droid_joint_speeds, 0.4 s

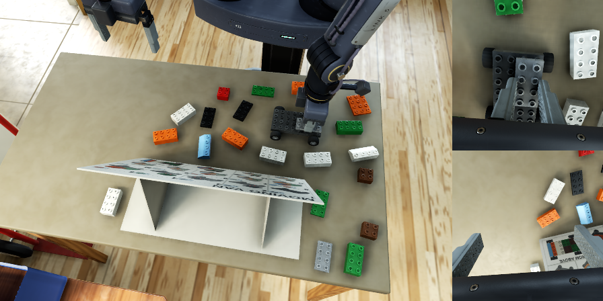R joints 16 18 23 105 -30 64 21, 426 -237 270, 0 0 -100, 0 100 0, 110. L joints -4 44 -3 122 -51 23 -31, 373 174 62, 0 0 -100, 99 14 0, 25. Torso joints 528. Base. Camera 853 164 773, -42 -20 -88, -34 94 -5

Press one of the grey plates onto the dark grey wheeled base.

[0.00, 0.00, 0.00, 0.00, 0.00, 0.00, 0.00, 0.00, 0.01, 0.00, 0.00, 0.00, 0.00, 0.00, 0.00, 0.87, 0.000, 0.000, 0.000, 0.000]
